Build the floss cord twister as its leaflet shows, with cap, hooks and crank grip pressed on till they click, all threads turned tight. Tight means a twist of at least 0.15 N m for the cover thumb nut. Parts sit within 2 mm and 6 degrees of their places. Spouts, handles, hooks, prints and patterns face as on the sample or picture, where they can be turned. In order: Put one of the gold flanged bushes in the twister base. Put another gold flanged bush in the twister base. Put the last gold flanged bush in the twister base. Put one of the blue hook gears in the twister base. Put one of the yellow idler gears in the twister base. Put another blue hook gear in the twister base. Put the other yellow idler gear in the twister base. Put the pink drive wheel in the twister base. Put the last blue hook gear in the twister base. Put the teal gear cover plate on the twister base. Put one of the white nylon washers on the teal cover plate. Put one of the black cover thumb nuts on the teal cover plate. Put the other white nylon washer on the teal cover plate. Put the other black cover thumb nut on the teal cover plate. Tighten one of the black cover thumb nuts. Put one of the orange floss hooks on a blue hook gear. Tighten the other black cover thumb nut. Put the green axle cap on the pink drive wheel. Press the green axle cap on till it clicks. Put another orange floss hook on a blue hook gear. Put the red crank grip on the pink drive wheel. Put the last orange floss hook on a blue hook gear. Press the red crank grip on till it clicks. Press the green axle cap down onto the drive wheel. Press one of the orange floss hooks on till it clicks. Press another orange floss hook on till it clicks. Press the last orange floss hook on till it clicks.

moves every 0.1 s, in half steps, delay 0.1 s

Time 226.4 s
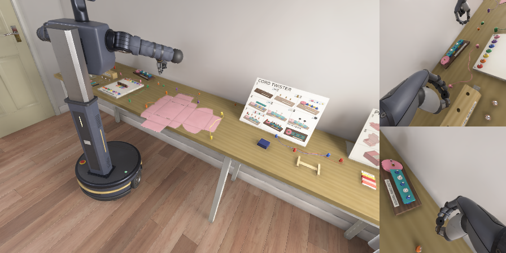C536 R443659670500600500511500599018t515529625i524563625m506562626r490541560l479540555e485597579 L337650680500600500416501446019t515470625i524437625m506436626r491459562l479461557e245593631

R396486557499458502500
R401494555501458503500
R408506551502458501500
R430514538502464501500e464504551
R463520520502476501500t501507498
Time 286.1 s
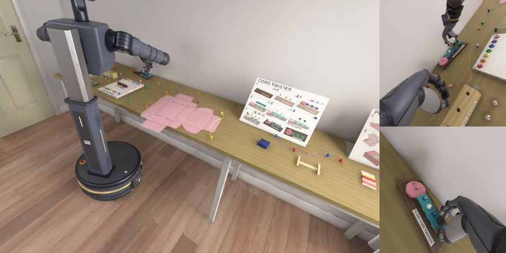C536 R415669688500600500525500597030t514525624i524569625m506569625r490541564l479539557e462611603 L336651680500600500416501446019t515470625i524437625m506436626r491459562l479461557e245593631

Rt501506499i500497499m500498499r500499501l500500502
Rt500501500i500497500m500498500r500500501
Rt500503499i500497499m500498499r500500499
Rt501515496i499491498m500492498r500501498l501501498
Rt502525492i498486496m500487496r500500497
R500500500t503526490i498486495m500488495r500500497l501501497
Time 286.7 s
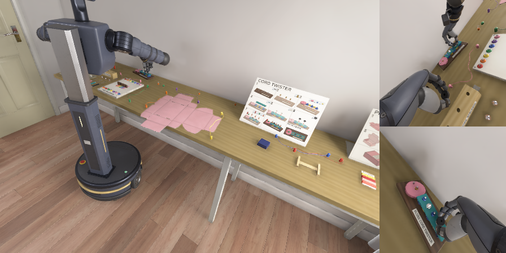C536 R415669688500600500526500597017t515531624i524563625m506563624r490541565l479539558e462611603 L336651680500600500416501446019t515470625i524437625m506436626r491459562l479461557e245593631

R500500500500504500500t503526490i498486495m499488495r500500497e498494506
R498504499500528500500m499488495r500500497l500500498e482504515
R498508499500556500500r500500497l500500498
R498508499500570500500r500500497l500500498
R498508499498574499500
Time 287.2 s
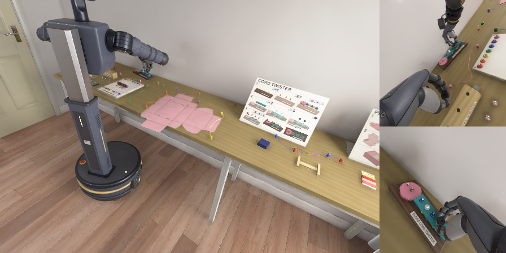C536 R414669688500600501550500586015t514532624i524562625m505562624r490540560l479540555e456614607 L336650680500600500416501446019t515470625i524437625m506436626r491459562l479461557e245593631

R500508500498574499500r500501497l500501498e438514535
R500508500498568499500
R500508500498544499500
Rr500501498l500501498
hold
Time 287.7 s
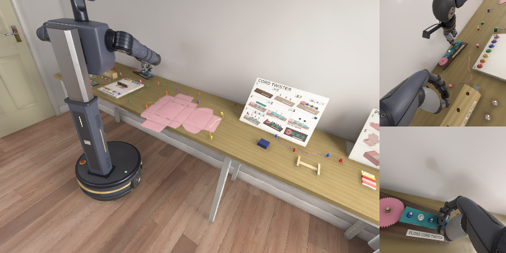C536 R414669688500600500587500549015t514532624i525562625m505562625r490541557l478541552e444616613 L336650680500600500416501446019t515470625i524437625m506436626r491459562l479461557e245593631

R500508500500500500500
hold
R500506500t504519493i498490497m500491496r500501500
R501504498t501507498i499497499m500497499
R501502498499492502500t500499500i500501500m500501500r500499500
R501500498499456502500t500498500i500502500m500502500r500499500
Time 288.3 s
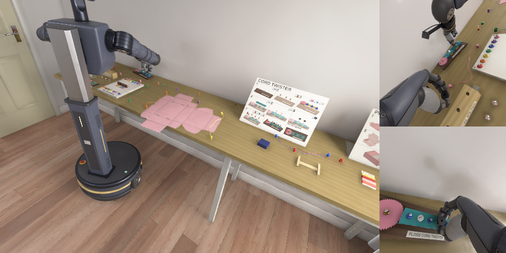C536 R414669688500600500587500549016t514532624i525562625m505563625r490543556l478542551e445616613 L336651680500600500416501446019t515470625i524437625m506436626r491459562l479461557e245593631

R500498496500414500500t500497500i500503500m500503500e573482463
R501498496500394500500t500496500i500504500m500504500
R502498501500398500500t500494500i499505500m500505500r500499502l500499504
R502500501500434500500t501496500m501504500r500499506l500499503
Rm501502500r500499505l501498506
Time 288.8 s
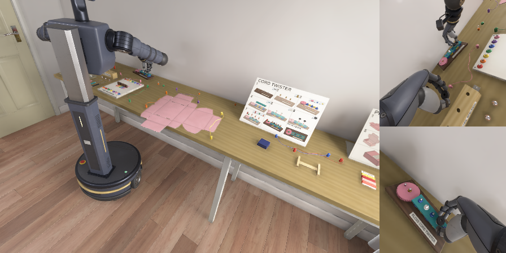C536 R415669688501600500530500595028t514526624i524568625m505569625r491541557l478541553e462611604 L337650680500600500416501446019t515470625i524437625m506436626r491459562l479461557e245593631

R499500502l500499503
Rr499501504l500500503
Rt500503500i500496500m500497500r500500505l500499503
Rt500507501i500492501m500492501r500500504l501499503
Rt501506499i499497499m500497499r500500501l501499501
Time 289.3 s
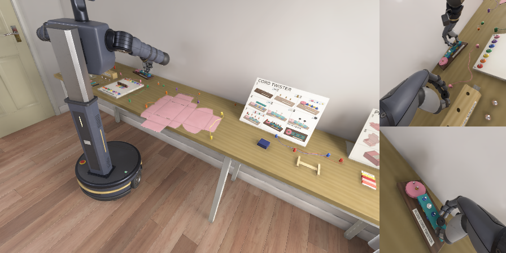C536 R415669688500600500525500597028t515526624i524568625m506569625r490540565l478539558e462611603 L336650680500600500416501446019t515470625i524437625m506436626r491459562l479461557e245593631

Rt500500501i500498500m500498500r500500501l501500501
Rt500501499i500497499m500498499
Rt501511497i499491498m500493498r500500499l500500499
Rt502522493i498487497m499488496r500500497l500500497
Rt503527490i498485495m499487495
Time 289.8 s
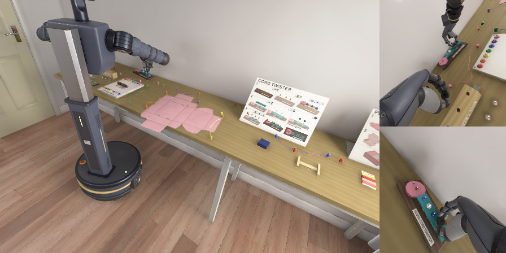C536 R415669688500600500526500597018t515530624i524563625m506563625r490540566l479539559e462611603 L336651680500600500416501446019t515470625i524437625m506436626r491459562l479461557e245593631

R500500500500504500500r500500497l501501497
R501504498500528500500r500500497e484506513
R499508497500556500500l501501498
R498508499500570500500i497486495r500500497l500500498
R498506499500574500500m500488495l500500498
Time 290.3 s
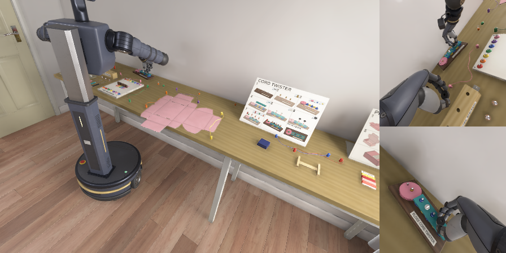C536 R414669688500600500550500587015t514532623i525561625m505562624r490540561l479540555e456614607 L336650680500600500416501446019t515470625i524437625m506436626r491459562l479461557e245593631

R500506500498574499500e438514535
R500506500498568499500r500501497l500501498
R500506500498544499500
hold
hold
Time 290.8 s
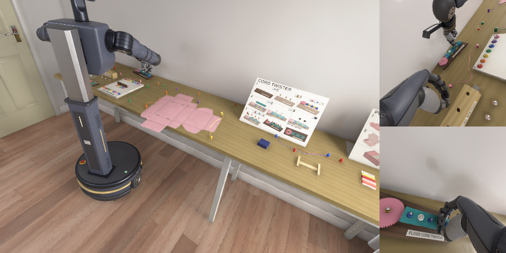C536 R414669688500600500587500549015t513532623i524561625m506562624r491541557l479541552e444616613 L336650680500600500416501446019t515470625i524437625m506436626r491459562l479461557e245593631

R501504498500500500500t504519494i498490497m500491497r499501499l500501499
R501502498500492500500t501507498i499496499m500497499r500501500l500501500
R499500497500456500500t500499500i500501500m500501500r500500501l500500501
R497498497500416500500t500498500i500502500m500502500r500499501l500499501e573482463
R500498496499394502500t500497500i500503500m500503500
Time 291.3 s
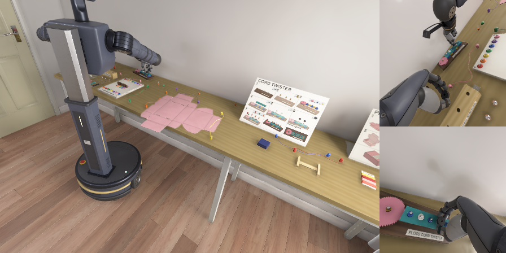C536 R414669688500600500575500566018t514531624i525563625m506564625r490542557l478541552e452615609 L336651680501600500416501446019t515470625i524437625m506436626r491459562l479461557e245593631

R503498499499396502500t500496500i500503500m500503500
R502498501500434500500t500495501i499505500m500505500r500500502l501499502
Rt501496501i499505500r500498503l501499504
Ri499503500r500499506l500499503
hold
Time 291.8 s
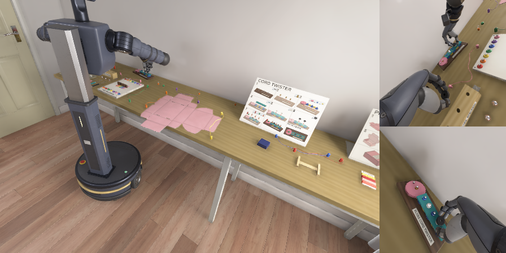C536 R414669688500600500525500597030t514525624i524570626m506570625r490540560l479540555e462611603 L336651680500600500416501446019t515470625i524437625m506436626r491459562l479461557e245593631

Rt501506500i500495500m501496500r500501505l500499504
Rm501490500
Rt501506500i500495500
R499502502t500505500i500494500m500495500
Rt500500499i500494500m499501500
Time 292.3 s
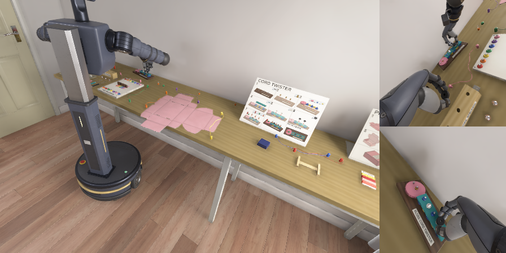C536 R415669688500600500526500597020t515529625i524565626m507563626r490540566l478539559e462611603 L336651680500600500416501446019t515470625i524437625m506436626r491459562l479461557e245593631

Rt501511497i499496499m499495498r500500499l500501499
Rt502521493i499493497m499490496r500500497l501501498
Rt502521493i498492496m500489495l501501497
R500500500500504500500m500490496r500500497
R500504500500528500500r500500497l500500498e483504511
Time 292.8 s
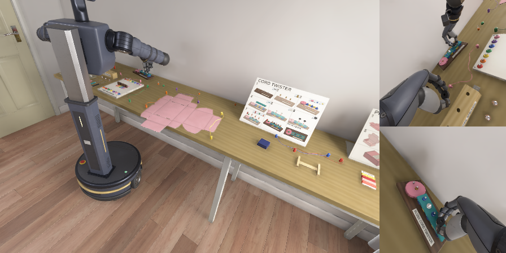C536 R415669688500600500526500597016t515531624i524562625m506562625r490540563l479540557e462612604 L336650680500600500416501446019t515470625i524437625m506436626r491459562l479461557e245593631

R498508499500556500500l500500498
R498508499500570500500t502521493i499491497m499489496r500500497l500500498
R498508499500574500500t503523492i499490497m499488495r500500497l500501498
R500506500500574500500t503526490i498488496m499486494l500501498e440514535
R500506500498568499500t503527489i498487496r500501497l500501498
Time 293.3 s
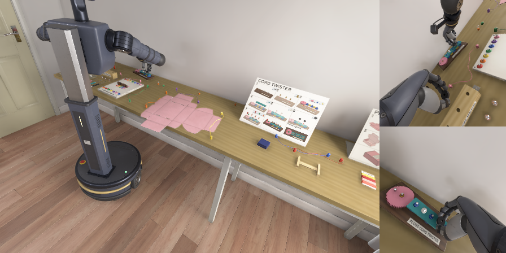C536 R414669688500600500571500570016t515532624i524562625m506562625r491540559l479540554e449616610 L336650680500600500416501446019t515470625i524437625m506436626r491459562l479461557e245593631

R500506500498544499500m500486494l500501498
R500506500l500501498
Rr499501499
hold
Rt502520493i498490497m500489496
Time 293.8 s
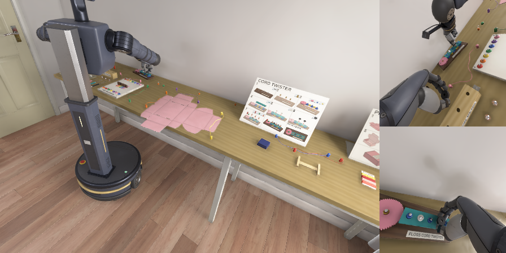C536 R414669688500600500587500549015t515532624i524562625m506562625r490541557l478542551e444616613 L336650680500600500416501446019t515470625i524437625m506436626r491459562l479461557e245593631

R500504500t501507498i499497499m500496499r501500500
R500502500500492500500t500499500i500501500m500501500
R499500497500456500500t500498500i500502500m500502500
R497498497499416502500t500497500i500503500m500503500
R501498498499394502500t500496500i500504500m500504500e588472454
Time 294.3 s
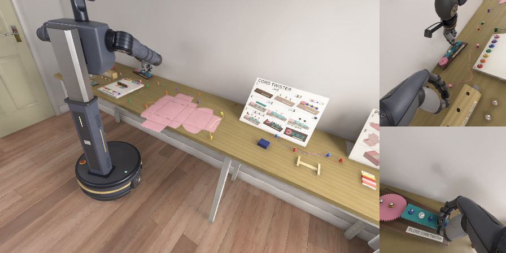C536 R414669688500600500568500573021t515530624i524565625m506565626r491542557l478542551e452615609 L336651680500600500416501446019t515470625i524437625m506436626r491459562l479461557e245593631

R502498501500396500500t500494500i500505500m500505500r499500503l500498504
R502496501502434501500r499499504l500499503
Ri500502500r499499507l500498506
hold
R500500500500500500500r500500504l501499504
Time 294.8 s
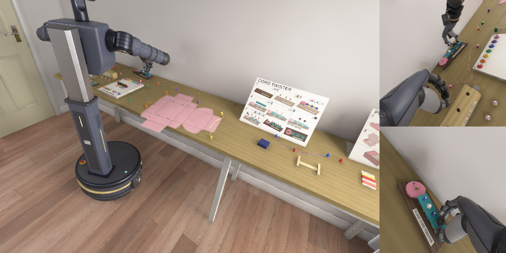C536 R414669688500600500525500597031t515524624i524570625m506570626r490540563l478539557e462611603 L336651680500600500416501446019t515470625i524437625m506436626r491459562l479461557e245593631

Rr500500502
Rt500504500i500496500m501495499r500500502l501500502
R502500501t500510500i500490500
Ri500495500m500495500l500500501
Rt500503500i500495500m500496500
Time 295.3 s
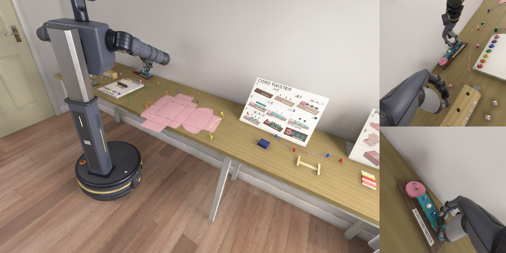C536 R415669688500600500525500597020t515530624i524563626m507565625r490540566l479539559e462611603 L336650680500600500416501446019t515470625i524437625m506436626r491459562l479461557e245593631

Rt500498500i499500500m500496500
Rm500495500
Rt501511497i499495498m500496498r500500499l500500499
Rt502521493i499490496m499492496r500500497l500500497
R498502499500506500500t502521494i499490497l501500497
R498504499500530500500r500500497
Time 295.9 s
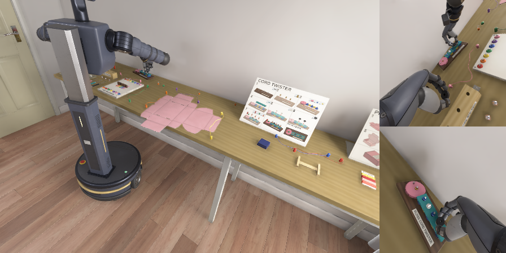C536 R415669688500600500525500597017t515531624i524562625m506562625r490540564l478539558e462611603 L336651680500600500416501446019t515470625i524437625m506436626r491459562l479461557e245593631

R498508499500556500500t502519494m500492497r500500497l501501498
R498508499500570500500t503521492i498489496m500490496l501501498e450518531
R498508499498574499500t504524491i498488496m500489495r500500497l500500498
R499508502498574499500t504526490i497486495m500488495r500500497l500500498
R500506500498568499500l500500498
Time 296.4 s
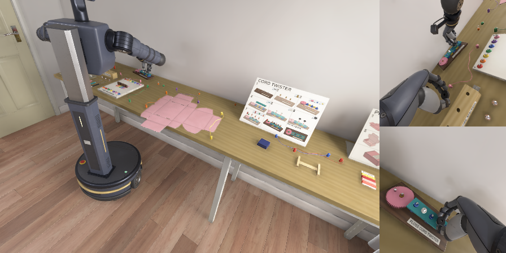C536 R414669688500600500571500570015t514532624i524562625m506563624r490540560l479540555e449616611 L336650680500600500416501446019t515470625i524437625m506436626r491459562l479461557e245593631

R500506500500544500500t505526490i497487496r500501497l500501498
Rm499488495l500501498
hold
R501506498498500499500
Rr500501499l500501499
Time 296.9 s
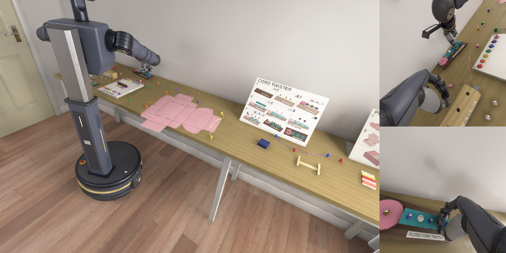C536 R414669688500600501587500549016t514532624i523562625m506562625r490541557l478541552e444617613 L336650680500600500416501446019t515470625i524437625m506436626r491459562l479461557e245593631

hold
Rt504520493i499490496m500491496
R500504500t501507498i500496499m500497499
R500502500499492502500t500499500i500501500m500501500r500499501l500499501
R499500497499456502500t500498500i499502500m500502500e543488482
